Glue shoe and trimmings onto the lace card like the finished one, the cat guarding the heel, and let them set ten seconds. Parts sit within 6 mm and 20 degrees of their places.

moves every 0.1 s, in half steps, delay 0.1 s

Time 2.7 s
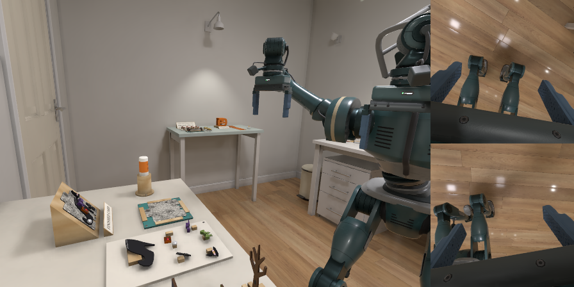C512 R547516442499600500432500573110e571481510 L592529357501600500432500573110e658484323

hold
B502499499
B508495495
B515489490
B523483484
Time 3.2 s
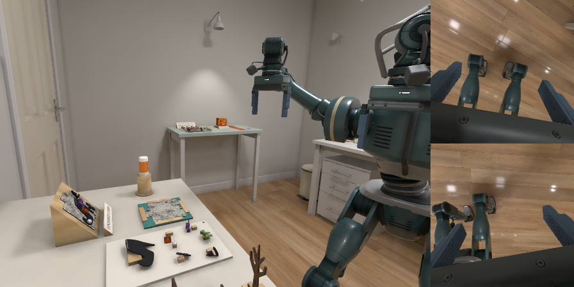C512 R545515442499600500433499574110e570481511 L590528357500600500432500574110e656484323

B531478479
B538473475
B543469471
B547466468
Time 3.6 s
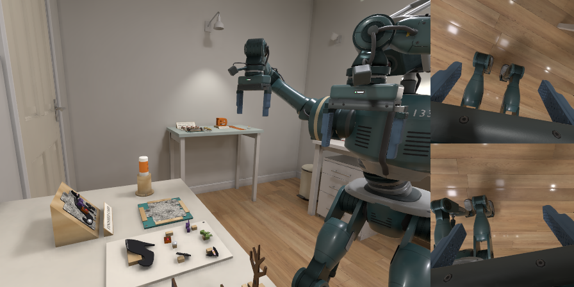C512 R530516448499600500437499578110e560481514 L569529361501600500437500578110e636484322

B551463465
B553461464
B555460463
B555460463
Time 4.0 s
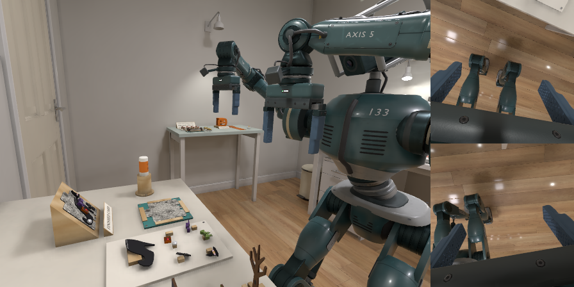C512 R506516459499600500445500584110e543481522 L536529368501600500445500584110e600484323

B555460463
B552462464
B549464466
B545467470
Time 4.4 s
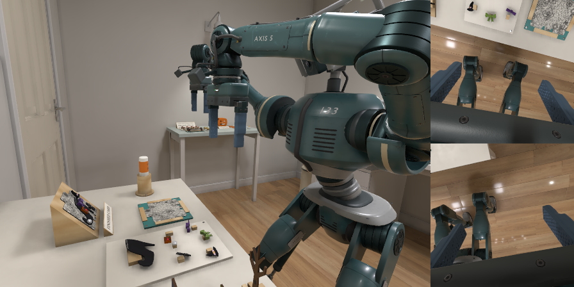C512 R482516473500600500455500589110e526481532 L502529380501600500454501589110e561484328

B540471473
B534476477
B527481481
B520486486
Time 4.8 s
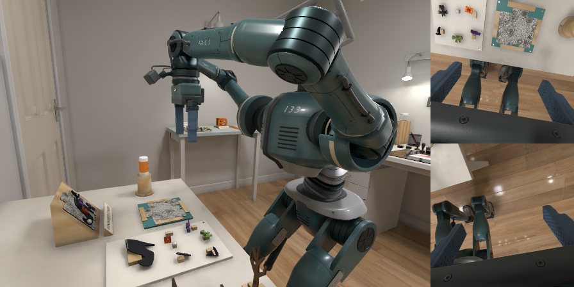C512 R467516485500600500461500592110e514481541 L480529390501600500461501592110e532484335

B513491492
hold
hold
hold
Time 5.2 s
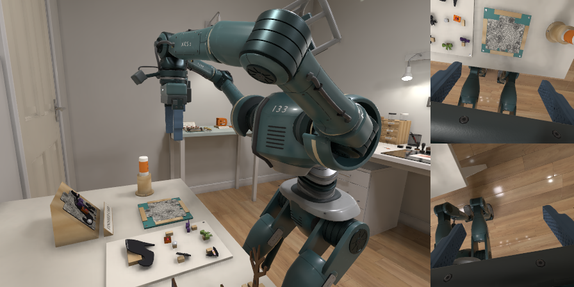C512 R462516488500600500463500593110e509481544 L473529394501600500463501593110e522484338

hold
hold
hold
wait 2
R500500500497500500500
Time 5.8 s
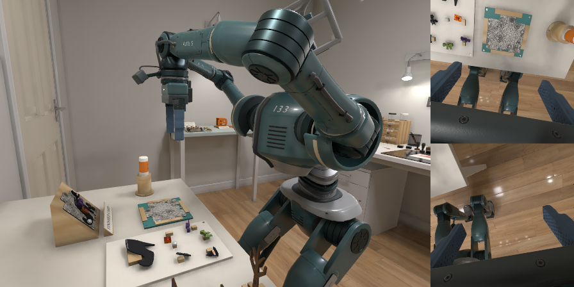C512 R463516488500600500463500593110e510481544 L474529393501600500463500593110e523484337

R499498502493500502500
R499496502489498504500
R499496502486498504500
R499494502482496506500e509530521
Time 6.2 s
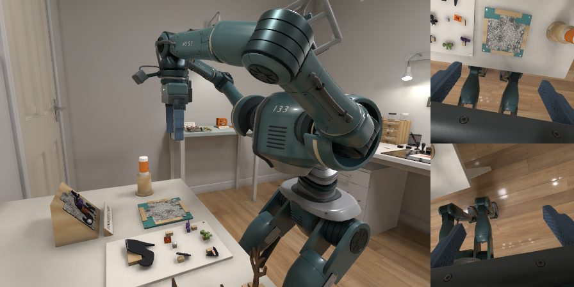C512 R462515489498600495462504593110e510483546 L474529393501600500463500593110e522484337

R499492502478496507500
R498490499474494509500e509548526
R495490496470492511500e505556525
R495488490467490511500e500564524
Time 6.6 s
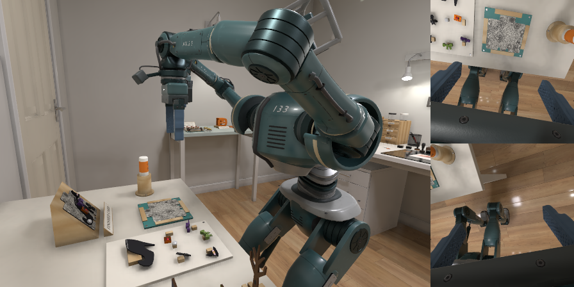C512 R462513489493597478459518589110e511492550 L474529393501600500463500593110e522484337

R496486486464488514500e491574519
R496482480463484515500e485578514
R495476472459480517500e478582507
R496470465457478519500
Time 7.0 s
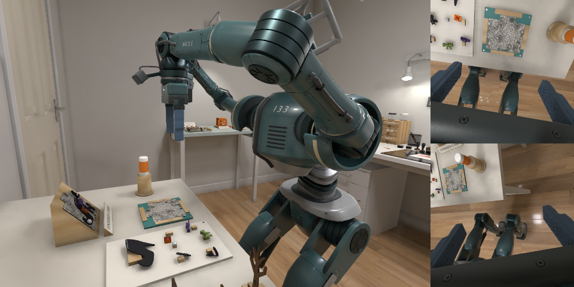C512 R461510486487587452448535578110e510506555 L474529393501600500463500593110e522484337

R497466458457476519500e457584489
R498464453460474518500e447578478
R499464446462472517500e436574464
R495468438465472512500e428562451
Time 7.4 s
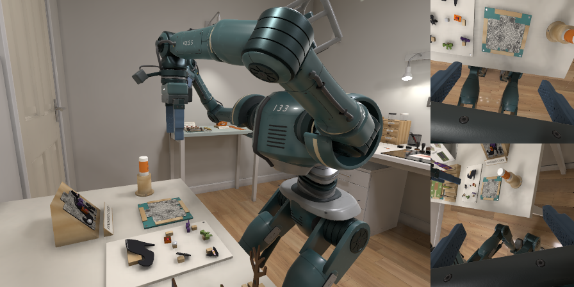C512 R461503477488567426430547554110e502523552 L474529393501600500463500593110e522483337

R489478433475474505500e422546440
R479496424485476495500e418534429
R473516418499482486500
R473532418511486481500
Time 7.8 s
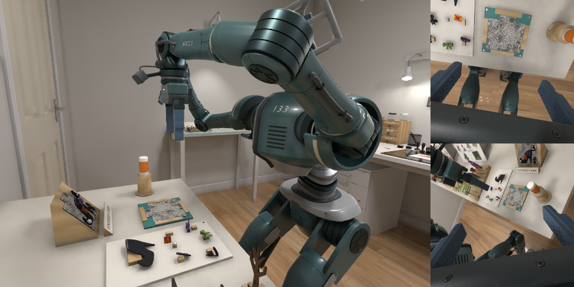C512 R458500463502554416422553532110e486534540 L474528393501600500463500593110e522484337

R474544420520490480500e445490439
R477548419526492483500e449484437
R482550423530496484500e454474440
R488548426535496488500e459468438
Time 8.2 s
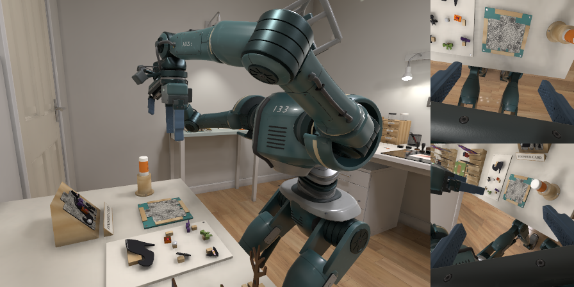C512 R453509446516565426427559535110e473532526 L474529393501600500463501593110e522484337

R491548431536498492500e464464440
R492546435538500496500e467458437
R493544444540502500500e473456442
R495540451539502504500e477454444 Le500500500
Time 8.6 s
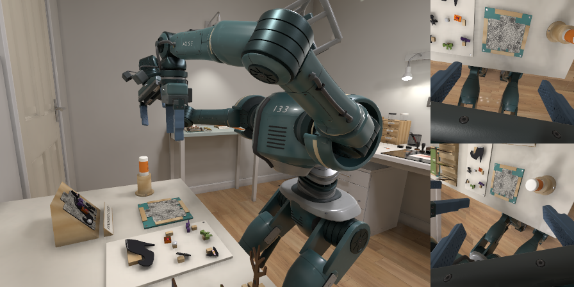C512 R450519432522581445430552549110e465525513 L474529393501600500463501593110e522484337

R494536461537504506500e485454450
R492532469536506507500e490454454
R488528477535506512500e492454454
R487524481534506513500e495458456
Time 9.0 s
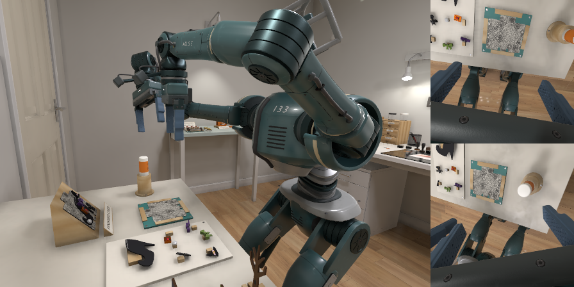C512 R449526424517594469430534563110e462515502 L474529393501600500463500593110e522484337

R488518487529508512500e499460462
R488514492526508512500e502460470
R487510497522508511500e502468473
R487506500519506511500e502474476
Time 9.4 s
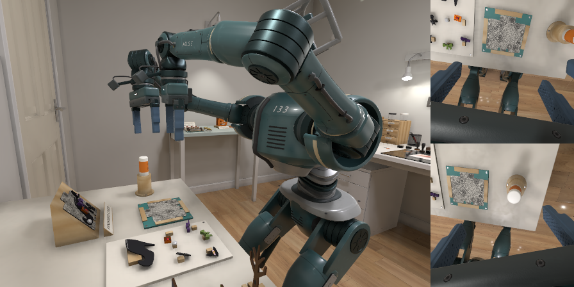C512 R446530421507599489432513572110e462506494 L474529393501600500463500593110e522484337

R489504501515506510500e501482480
R492504501512504508500e503482487
R494502500509504505500
hold
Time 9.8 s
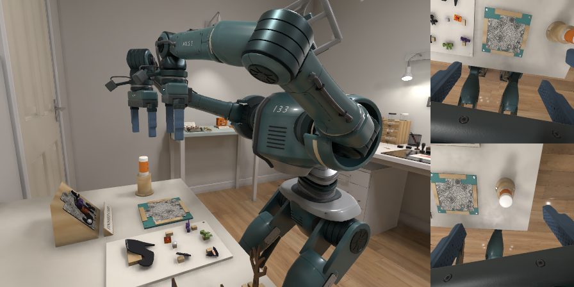C512 R444531421501600499434501575110e462502490 L474529393501600500463500593110e522484337

hold
hold
R500506500500500500494 L497516485500506500495
R500514500500500500481e502494507 L492534467500512500485
R500524497e504490511 L487554444500518500500
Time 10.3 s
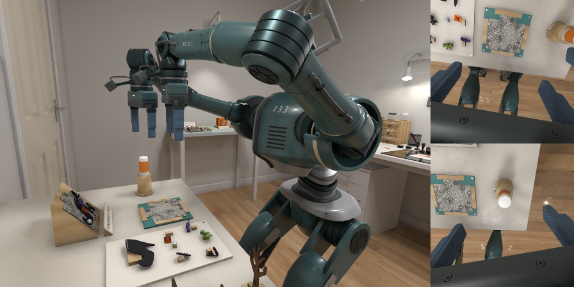C512 R444531421500600500435500576107e462501489 L474529393500600500464500593106e523485337

R501528498500498500480e504490511 L484566430500522500488
R501534498e501500508 L482574423500524500500
R498534499500500500482 L481578421500526500488
R498536499 L481576421499526502500
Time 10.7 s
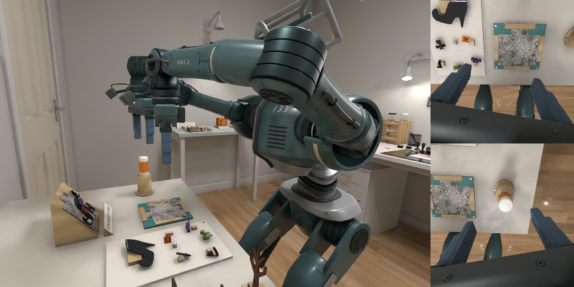C512 R444537421500600500434500575078e463500491 L471542379501600500478500598085e525493328

R501534498500500500483 L483576419499526502488
R501534498 L481576421500526500500
R501530498500500500492 L481578421500526500489e519540472
R501524498 L482574423499526502500
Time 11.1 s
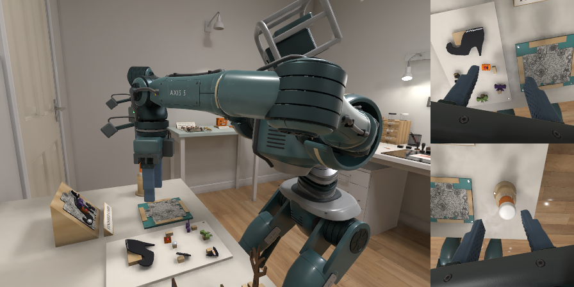C512 R444544420500600500434500575052e462503491 L467558363501600500498500600065e529503320

R500516500 L484568430499524502500
L490558454500516500500
L494544476500508500500
L498524493
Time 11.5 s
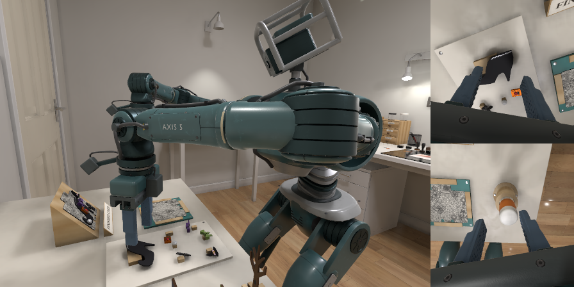C512 R444548420500600500434500575048e462505492 L464573349500600500513500599055e531511316

hold
hold
hold
hold
hold
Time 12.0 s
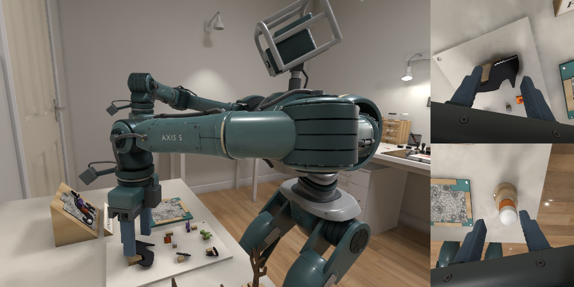C512 R444548420500600500434500575048e462505492 L464576348500600500515500599055e531512315

R496514507500502500496 L499510502
R491530513 L499520504500500500491
R492546512498502499500 L500518503
R498552506 L499508502500500500491
R502550501
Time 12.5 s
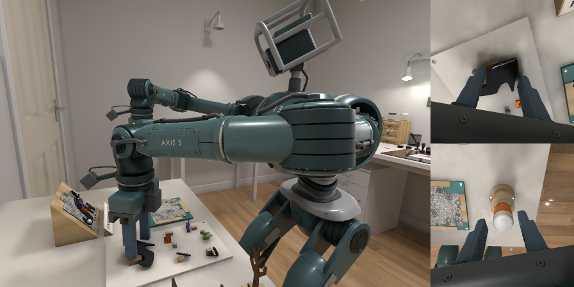C512 R443553422500600500435500576044e461508494 L464578349500600500515500599046e531513316

R500540500
R500522500
R500508500
hold
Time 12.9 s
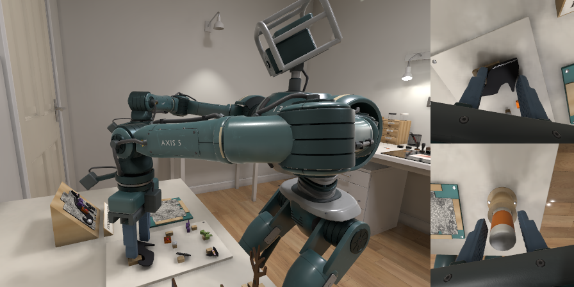C512 R443561422500600500435501576044e461512495 L464578349500600500515500599042e531513316

R500500500500500500490 L500502500502502501496
hold
L500502503500500500500
L500502503500500500497
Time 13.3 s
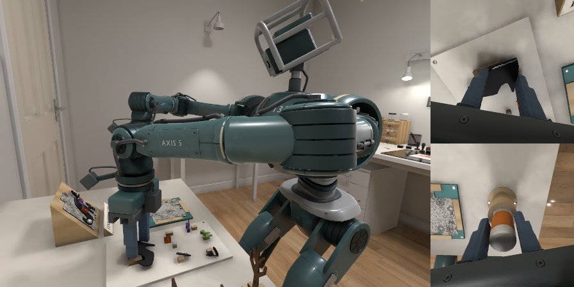C512 R443561422500600500435500576034e461512495 L464578348500600500515500599039e531514316

hold
R498500499500500500494 L500502500
L500502500500500500496
R500500500 L500502500500500500509
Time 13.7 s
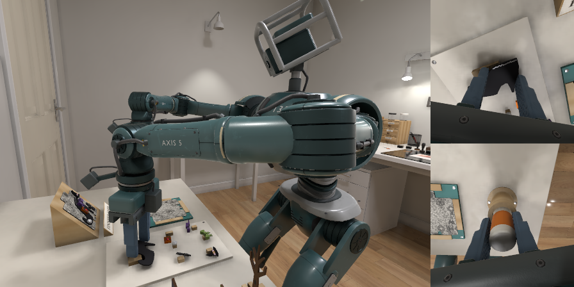C512 R443561422500600500435500576028e461512495 L464578349500600500515500599039e531514316

R500500500500500500497
hold
R500500500500500500496
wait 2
R500478500 L500488500
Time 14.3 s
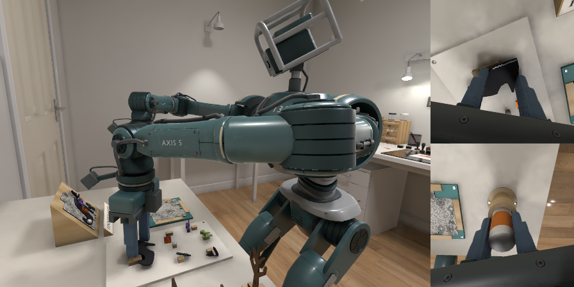C512 R443561422500600500435501576027e461512495 L464578349500600500515500599039e531513316

R500456500 L500476500
R498430499 L500466500
R501420498e506456490 L501470498
R509418489 L500482500
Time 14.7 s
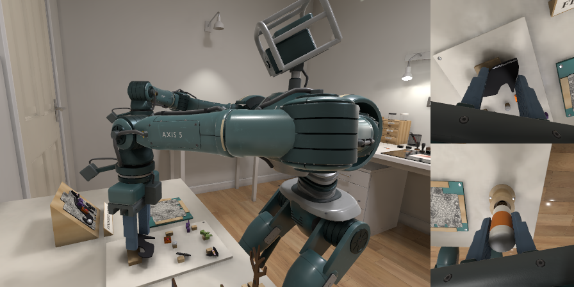C512 R443551422500600499435501576027e461508494 L464574349500600500515500599039e531512316

R522432477502500501500 L500494500
R541474456
R558518439
R567546431 L500500500
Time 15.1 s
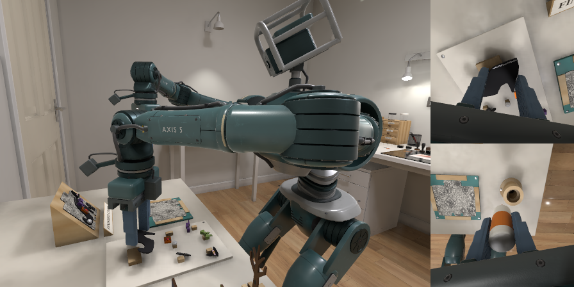C512 R449541416500600500435500576027e462501489 L464572349500600500515500599039e531511316

R567548431
R570548431
R569548430
R565546434
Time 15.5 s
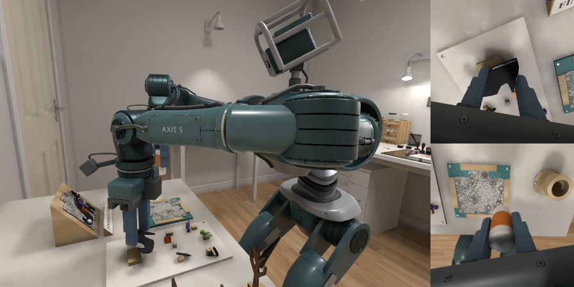C512 R464551401500600500435499576027e462504477 L464572349500600500515500599039e531511316

R559544440e508510441
R546534453
R532522467
R516510485
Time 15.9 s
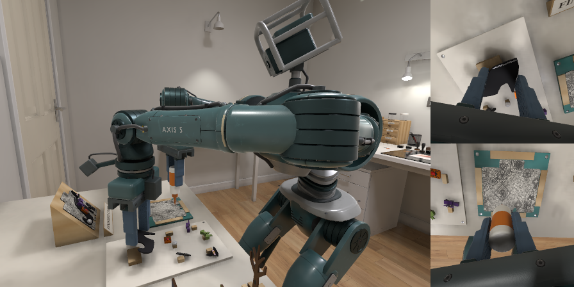C512 R475559390500600501435499576027e463506464 L464572349500600500515500599039e531511316

hold
R500500500
hold
R500502500
R499510502
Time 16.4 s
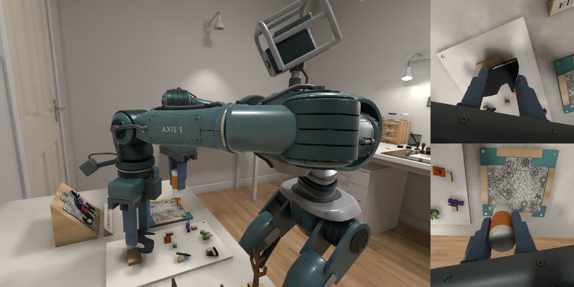C512 R476560389500600500435500576027e464507462 L464572349500600500515500599039e531511316

R497520503
R497516503
hold
R499492502
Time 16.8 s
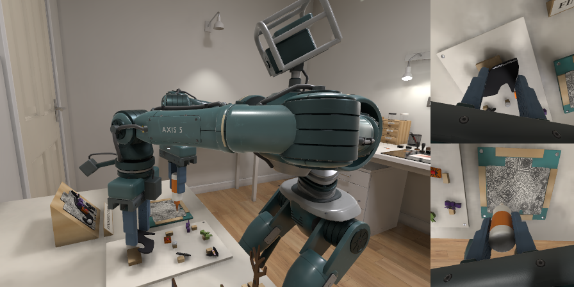C512 R475563389500600500435500576027e463508462 L464572349500600500515500599039e531511316

R490486505
R464488517
R444496528
R452506525
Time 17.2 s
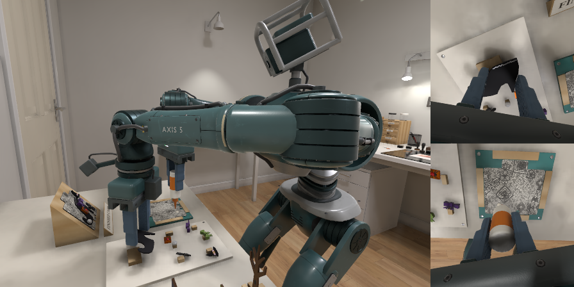C512 R473561391500600500435500576027e463508464 L464572349500600500515500599039e531511316

R478514510
R496512502500498500500
R500502500
R500484500
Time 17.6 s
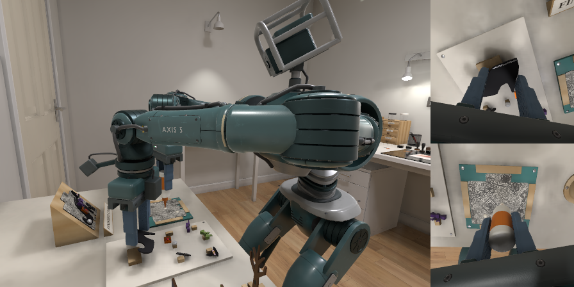C512 R466563394500600500435500576027e462509468 L464572349500600500515500599039e531511316

R500470503
R497470516
R493476536 L500500503
R490476560 L502498523500496500500e495490506
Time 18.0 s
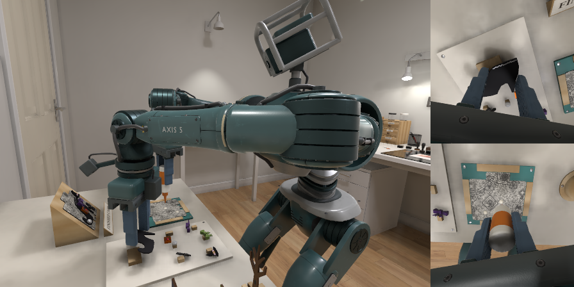C512 R466559395500600500435500576027e462507469 L464572349500600500515500599039e531511316

R486472578 L503496548500492500500
R482474591 L506492579500488500500
R479478595 L507492599500484500500
R476482595 L510492611500482500500
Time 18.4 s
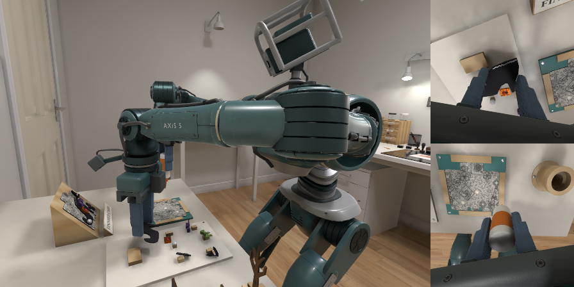C512 R463553410500600500435500576027e461505484 L464571358500600500510500599039e528509318

R474484594e515498590 L511490613501482498500e458482548
R474488591e519498585 L510490611503482500500
R476490583 L510492601502482501500
R480492562 L507494580500486500500
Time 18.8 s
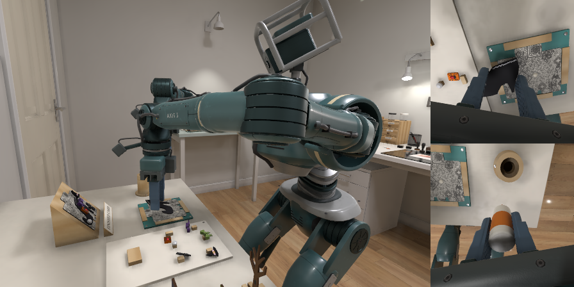C512 R458550429500600499435500576027e464505503 L466569381500600500497500600039e519506328

R487494542 L505496555500490500500
R494496522 L502498528
hold
hold
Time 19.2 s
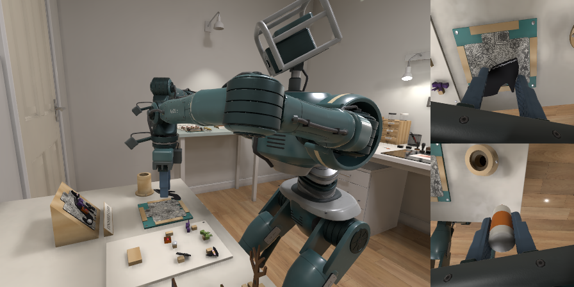C512 R455549439500600500435500576027e466506512 L468569393500600499490500599039e515505335

hold
hold
L500514500
L500530500
L500542500
